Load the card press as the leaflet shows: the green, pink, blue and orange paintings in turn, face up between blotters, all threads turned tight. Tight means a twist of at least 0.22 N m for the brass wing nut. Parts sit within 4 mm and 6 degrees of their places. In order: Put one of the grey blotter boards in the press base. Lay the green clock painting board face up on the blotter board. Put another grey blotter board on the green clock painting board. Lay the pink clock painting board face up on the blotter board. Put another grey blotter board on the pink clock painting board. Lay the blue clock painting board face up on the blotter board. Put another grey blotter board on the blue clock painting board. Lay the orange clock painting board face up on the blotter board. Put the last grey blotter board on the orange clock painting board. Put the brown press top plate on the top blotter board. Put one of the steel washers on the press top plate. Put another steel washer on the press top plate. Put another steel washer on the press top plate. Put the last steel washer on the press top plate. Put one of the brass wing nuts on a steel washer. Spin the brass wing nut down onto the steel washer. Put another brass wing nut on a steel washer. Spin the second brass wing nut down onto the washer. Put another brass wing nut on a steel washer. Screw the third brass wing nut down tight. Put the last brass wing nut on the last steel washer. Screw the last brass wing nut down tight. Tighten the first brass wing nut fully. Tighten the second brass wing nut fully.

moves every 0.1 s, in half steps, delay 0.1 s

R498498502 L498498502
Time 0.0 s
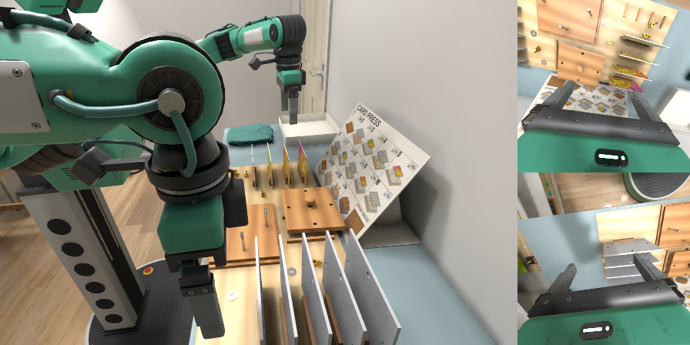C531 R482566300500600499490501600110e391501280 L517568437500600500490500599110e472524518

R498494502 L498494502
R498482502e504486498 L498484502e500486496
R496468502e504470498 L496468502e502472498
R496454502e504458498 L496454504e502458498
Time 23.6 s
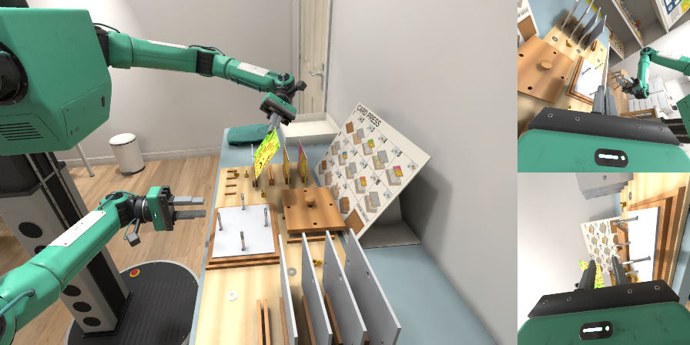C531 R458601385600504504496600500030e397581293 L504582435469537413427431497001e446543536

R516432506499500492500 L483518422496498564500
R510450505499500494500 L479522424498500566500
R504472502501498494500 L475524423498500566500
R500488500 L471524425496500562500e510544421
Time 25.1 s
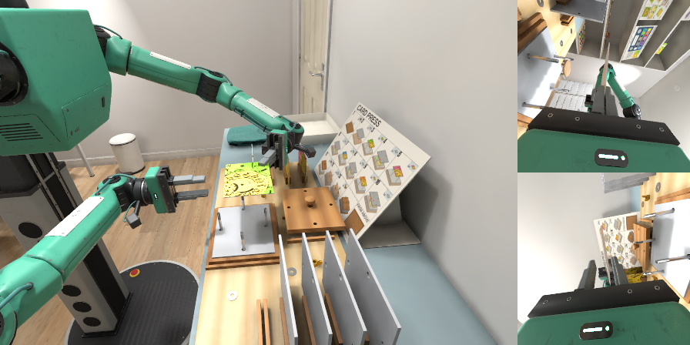C531 R461590386600499504501600500030e399579293 L495591407453501411500400499001e451559509

R498498504 L496498504
hold
hold
hold
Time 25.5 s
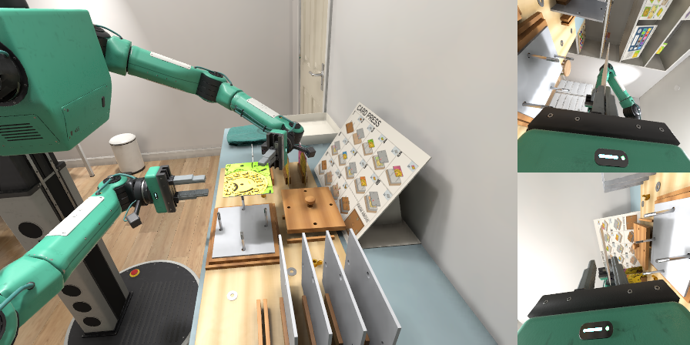C531 R461590386600499504501600500030e399579293 L495591408453501411499400499001e451559510

R506498503
R518498504
R534500503500502502500
R548500503e529492509
R552498503
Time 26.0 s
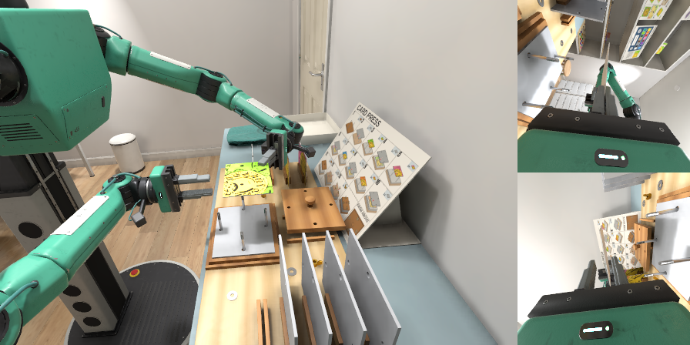C531 R465590387600499504501600500030e401579294 L495591408454501411499400499001e451559510

R546498504
R530500503
R514498501500500502470 L498496502
R504498500
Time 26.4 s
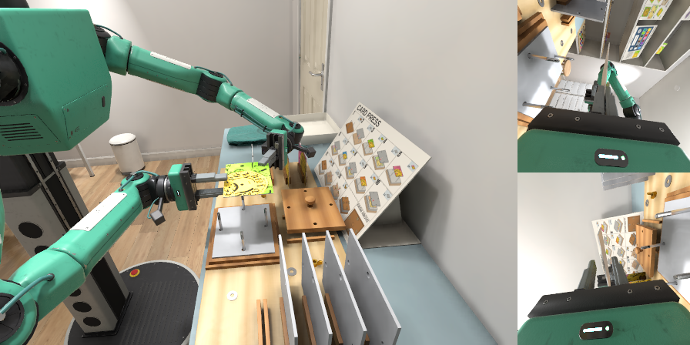C531 R475591387600500503500600500030e406578295 L495591408453501411500400499001e451559510

R500498502500500500500
hold
L496498502500500500529
hold
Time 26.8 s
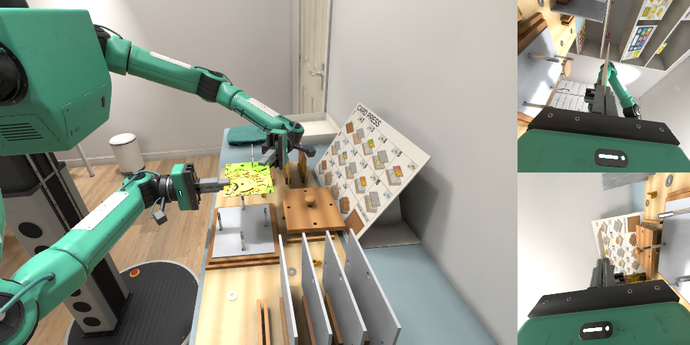C531 R476591387600500503500600500001e406578295 L495591408453501411499400499001e451559510

hold
L498498502
hold
hold
L499498506
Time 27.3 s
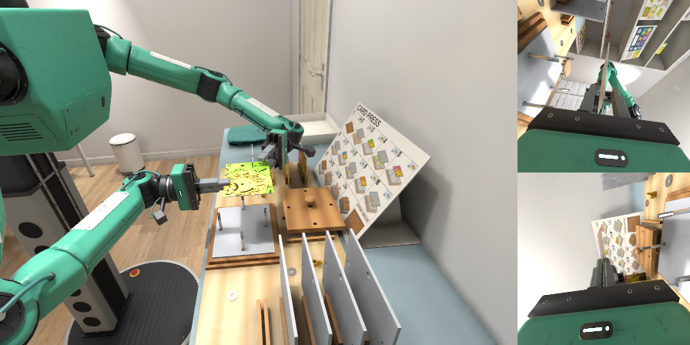C531 R476591387600500503500600500001e406578295 L495591408454501411500400499030e451559510

R496502502 L504498518
R496506502 L509498529500500496540
R492518501 L509500537502502484540
R490532501 L500504538505504470540
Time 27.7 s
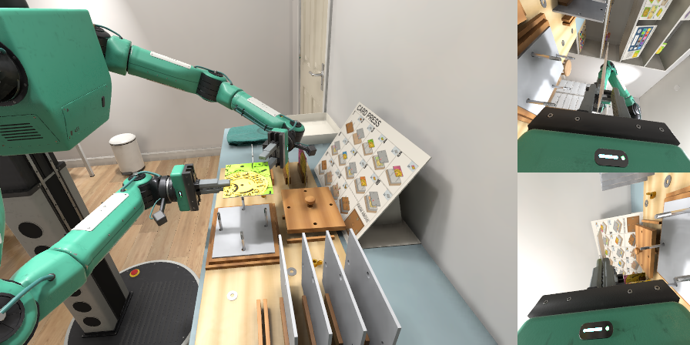C531 R476592387600500503500600500001e405578295 L496591412453502412497400499045e451558512

R486548501500498500500 L489508533508506457519
R484556500e491510505 L477510526509508445500
R482560500498498498500e493510507 L472510519512510439500
R482560500 L472510517512510437500
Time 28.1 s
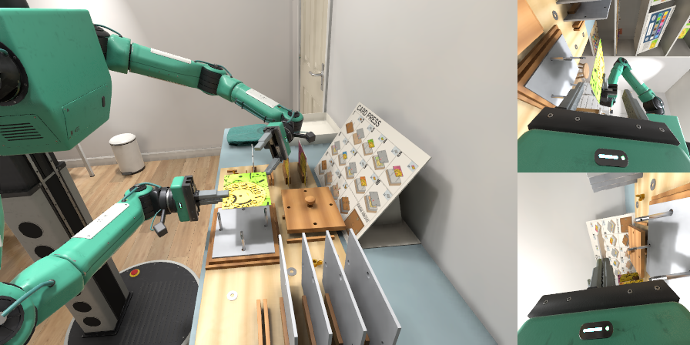C531 R473601387600501504499600500001e403580296 L495593417453520414469405495075e450553519

R484554500500498500500 L472510517512510435500
R488542501 L472512517512510435500e493458550
R490526501 L474510518512510435500e491452549
R494514499 L476508518512510435500
